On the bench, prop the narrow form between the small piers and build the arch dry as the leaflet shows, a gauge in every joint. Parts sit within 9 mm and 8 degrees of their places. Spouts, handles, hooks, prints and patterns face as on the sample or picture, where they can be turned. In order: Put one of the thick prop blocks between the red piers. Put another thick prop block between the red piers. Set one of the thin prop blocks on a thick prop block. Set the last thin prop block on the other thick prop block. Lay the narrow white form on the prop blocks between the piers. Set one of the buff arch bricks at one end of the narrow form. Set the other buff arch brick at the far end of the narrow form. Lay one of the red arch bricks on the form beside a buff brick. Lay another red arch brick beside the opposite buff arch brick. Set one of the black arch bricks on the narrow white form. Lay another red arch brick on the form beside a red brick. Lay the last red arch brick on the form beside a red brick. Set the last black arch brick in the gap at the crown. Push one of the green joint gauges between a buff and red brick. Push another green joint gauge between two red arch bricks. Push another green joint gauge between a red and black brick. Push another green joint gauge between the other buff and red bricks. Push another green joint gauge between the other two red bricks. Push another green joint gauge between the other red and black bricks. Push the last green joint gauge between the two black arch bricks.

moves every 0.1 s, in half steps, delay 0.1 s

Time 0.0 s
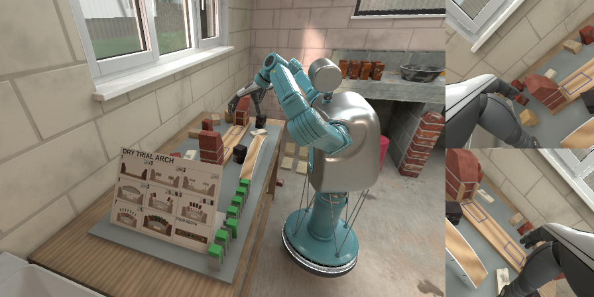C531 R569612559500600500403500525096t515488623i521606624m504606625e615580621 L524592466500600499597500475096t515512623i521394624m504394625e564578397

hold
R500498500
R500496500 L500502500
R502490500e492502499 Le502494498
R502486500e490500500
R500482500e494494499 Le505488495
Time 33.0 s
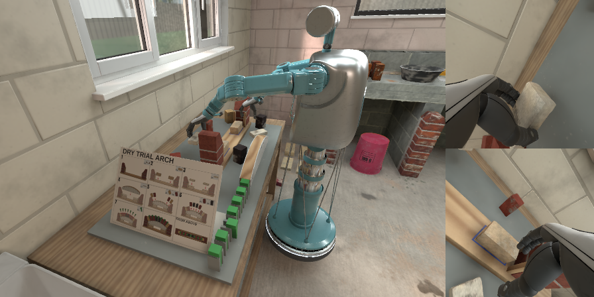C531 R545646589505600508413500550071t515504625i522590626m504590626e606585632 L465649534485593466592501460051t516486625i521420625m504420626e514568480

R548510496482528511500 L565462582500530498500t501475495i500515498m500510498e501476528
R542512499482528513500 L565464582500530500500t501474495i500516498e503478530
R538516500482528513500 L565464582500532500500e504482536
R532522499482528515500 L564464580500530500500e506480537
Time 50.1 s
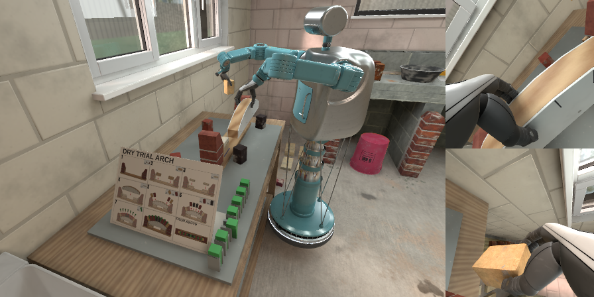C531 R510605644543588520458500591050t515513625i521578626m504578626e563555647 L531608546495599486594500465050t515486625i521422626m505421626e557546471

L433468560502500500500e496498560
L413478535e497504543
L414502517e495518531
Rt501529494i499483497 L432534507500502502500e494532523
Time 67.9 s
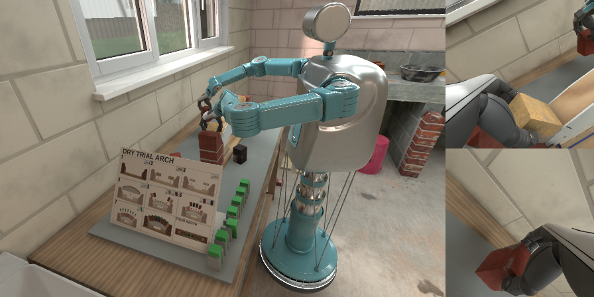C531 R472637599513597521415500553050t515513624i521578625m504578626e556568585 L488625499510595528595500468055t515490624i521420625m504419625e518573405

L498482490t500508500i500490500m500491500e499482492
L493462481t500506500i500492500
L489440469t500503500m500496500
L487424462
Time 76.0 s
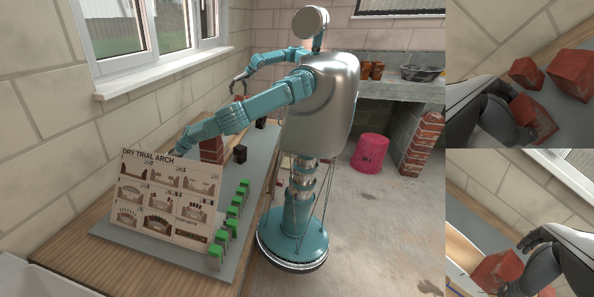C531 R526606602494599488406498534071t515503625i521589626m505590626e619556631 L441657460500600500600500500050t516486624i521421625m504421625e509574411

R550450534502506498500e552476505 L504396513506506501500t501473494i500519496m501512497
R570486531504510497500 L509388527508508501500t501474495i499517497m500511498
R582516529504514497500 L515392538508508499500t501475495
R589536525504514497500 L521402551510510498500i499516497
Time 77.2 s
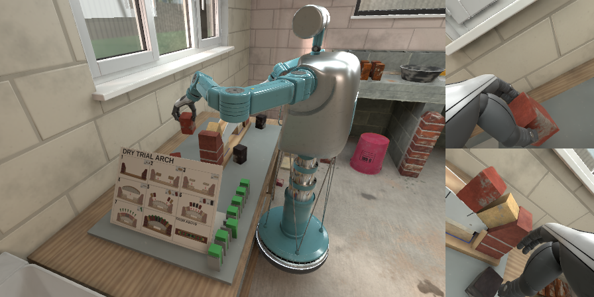C531 R566631616498600498420500561070t515504625i521589626m505590626e653566630 L461603494505597523597500477050t515487624i521422625m504421626e510561408

R506590501504510497500e463522508 L583430533511512496500e511484492
R504570499 L590436527511510496500
R502546500502504500500 L591448525510510496500
R502524500 L584474528508508497500
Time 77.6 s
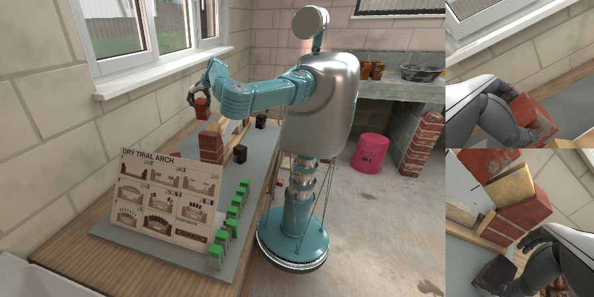C531 R567647616500600500424500565070t515504625i521589626m505590626e647570631 L480590500509595530595500469050t515487624i521422625m504421626e511558407

R500508500 L571506535506506497500
L549546536504504497500
L528572532504504497500
L514568524
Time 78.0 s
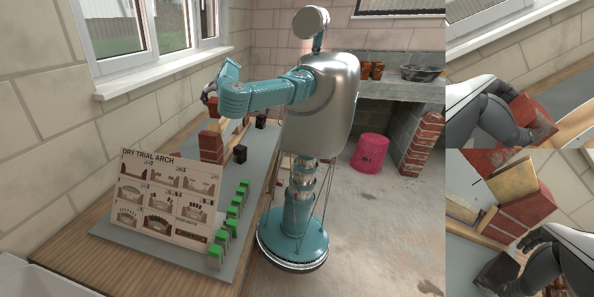C531 R567648616500600500424500565070t515504625i521589626m505590626e646570631 L492598508512594532594500466050t515487624i521422625m504421626e509560410

L507548517
L504524510
hold
hold
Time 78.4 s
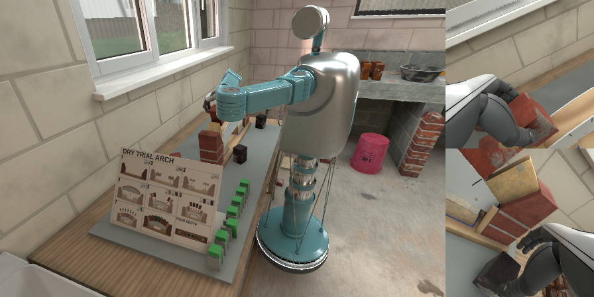C531 R567648616500600500424500565070t515504625i521589626m505590626e646570631 L493606510512594532594500466050t515487624i521422625m504421626e507563412

hold
hold
R500512500 L501506504502500500500
R500528500 L501520508504500497500
R500544502 L502534512504500497500
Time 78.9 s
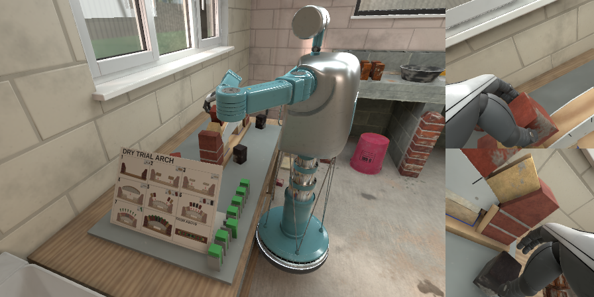C531 R567651616500600500424500565070t515504625i521589626m505590626e645571631 L493608511513593534594499466050t515487624i521422625m504421626e507564412

R500554502500502498500t500501500i500499500m500497500 L504542513506500497500e496510511
R500548500t500507500i500493500m500492500 L504536511
R500532500500500500500t500511500i500490500m500488500 L503524508
R502516500t500510500i500490500m500488500 L503516506
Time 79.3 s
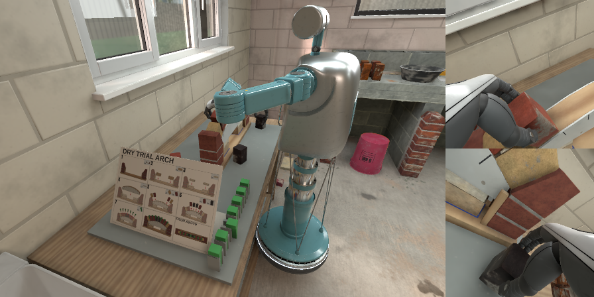C531 R567660616501600500424501565059t515509625i521584626m505583626e641575631 L493616514514592536594499466050t515487624i521422625m504421626e506566414

Rt500510499i500490499m500494499 L503514504t502477496i500514498m501509498
Rt500499500i500500499m500499499 L500506502t501492499i500505499m500503499
Rt500514498i499491499m500494498 Lt500501500i500499500m500499500
Rt502529494i499482497m500489497 Lt500501500i500498500m500498500
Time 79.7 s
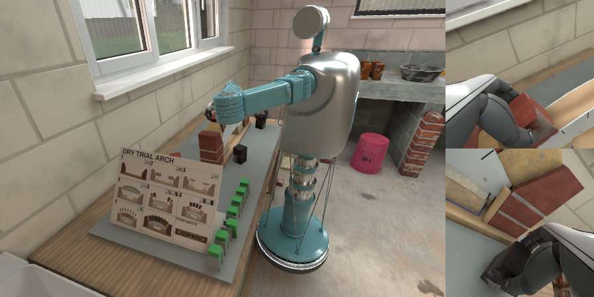C531 R567661616500600500424500565052t515513625i521580625m505580626e641576631 L494617514514592536594499466053t515489624i521422625m504421625e506567415

Rt503540489i499474494m500485496 Lt500501500i500498500m500498500
Rt503538489m500485496 Lt500501500i500497500m500497500
Rt503540488i499472493m500482496 L500496500t501505500i500495500m500495500
L499482494t501508500i500491500m500491500
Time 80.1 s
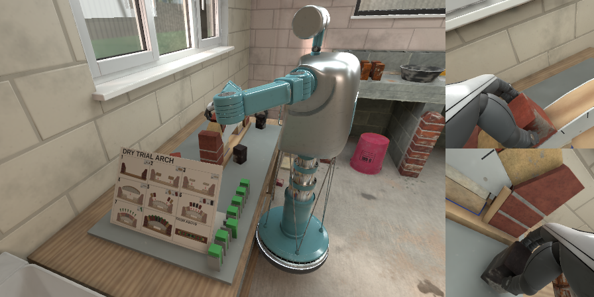C531 R567661616501600500424500565049t515515624i521579625m504579625e641576631 L494617514514592536594499466058t515491624i521418625m504418625e506567415

R500496500t503538489i500473494m500483496 L496466487t500506500m500493500
R500480498t502535490i500476495m500485496 L490444477500498500500t500503500
R500462498t502532492i500478496m501486497 L481428469500494500500
R497450494t501529493i500481496m501488497 L460440458500488500500
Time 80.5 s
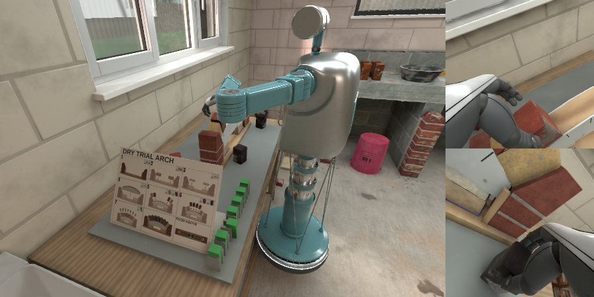C531 R567657616501600500424501565049t516514625i521578625m504578626e643574631 L491606510513592536595499467071t515497624i521411625m504411625e509563410

R496448490t501526494i500483497 L439464451502482500500t500499500
R497466492t501525495i500484497m500489497 L423494450502478500500
Rt501524496i499485498 L415516452502474500500
L411532454502470500500
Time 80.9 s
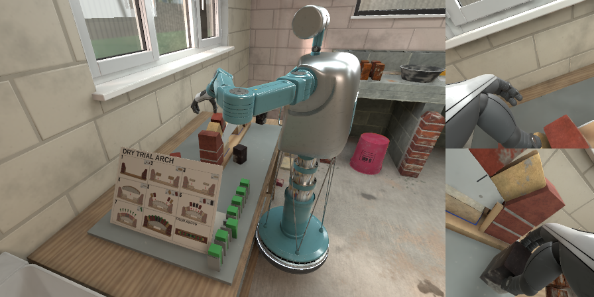C531 R567651615501600500424500565050t515513624i521578625m505578626e644572631 L476603500508592539598499483070t515496624i521411625m504411625e513563405

Rt501526495i499484497 L413538456504468501500
L413542456504466501500
Rt501530493i500482496m500488497 L416542457504466501500e493502507
Rt502532492i500480496e496494501 L416542459502464502500e488504514
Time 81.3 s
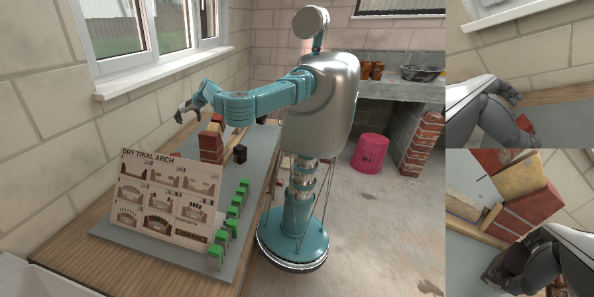C531 R567651615501600500424500565050t515513624i521578625m504578625e644572631 L456612491498590543600499507070t515496624i521411625m504411625e513564405

Rt502533492m500487497 L416540459502464502500
L416544459502464502500
R500496498t502532493 L416542459505464503500
Rt502531493i499481496m500488497 L416542459503466504500
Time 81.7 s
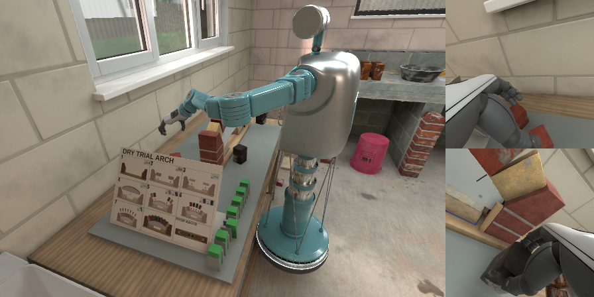C531 R567651615501600500424500565050t515513624i521578626m504578626e644572631 L437621482486589543594499533070t515496624i521411625m504411625e509567410

L416546459503468504500
Rt502529494i499483496 L419554463502470502500
Rt502528494m500489497 L427562466502472502500e474522549
Ri500484497 L441570474501476504500
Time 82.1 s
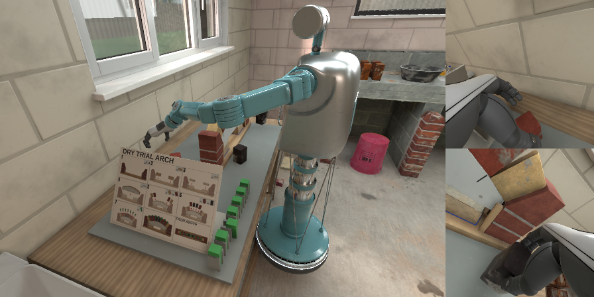C531 R567651615500600500424500565050t515513624i521578625m504578626e644572631 L420632474476588540585499553070t515496624i521411625m504411625e504572419

Rt501527494 L456572481501482504500
L476564490500488502500
Rt502529494i499483497 L491546495500492500500
L498522498
